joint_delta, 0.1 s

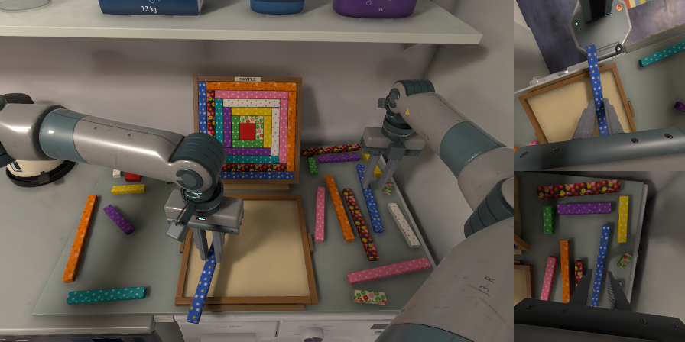R joints 84 56 -87 63 -92 87 10, 676 -575 920, 0 0 -100, -6 -100 0, 33. L joints 89 -5 -94 98 88 -86 -88, 458 -166 930, -1 0 -100, 18 98 0, 21. Torso joints 709. Base. Camera 129 -243 1492, 72 -2 -70, -1 -100 2

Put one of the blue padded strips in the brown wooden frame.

L496461499487496502226489 B500500500
